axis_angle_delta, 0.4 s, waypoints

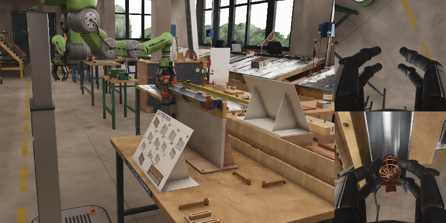R 609 63 376, 0 -1 -100, -100 1 0, 25, tips 19 -20 146, 18 20 146, -18 21 146, -18 -20 145. L 32 591 352, 0 0 -100, -82 57 0, 33, tips 19 24 146, 18 -25 147, -18 -24 147, -18 24 147. Base. Camera -164 -1776 647, 38 90 -22, 92 -39 2

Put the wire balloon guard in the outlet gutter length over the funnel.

right position: 0.0 0.0 -1.1; gripper: 0.9; thumb: -0.1 0.5 -0.1; index: 0.1 -0.9 -0.3; middle: 0.1 -0.7 -0.1; ring: 0.1 0.8 -0.2
left position: 0.0 0.0 0.0; gripper: 3.3; thumb: 0.0 0.0 0.0; index: 0.0 -0.1 0.0; middle: 0.0 0.1 -0.1; ring: 0.0 0.0 0.0
base: 0.0 0.0 0.0
